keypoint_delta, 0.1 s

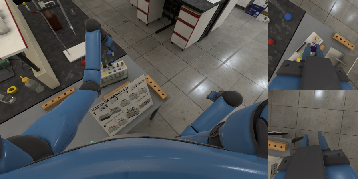R 506 661 295, 28 88 39, 81 0 -58, 36. L -155 536 623, 23 90 36, 85 0 -53, 20. Base. Camera 885, 0 88 48, 100 0 0

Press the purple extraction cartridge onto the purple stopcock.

R499499500 L512547507487501509521501489 B500500500
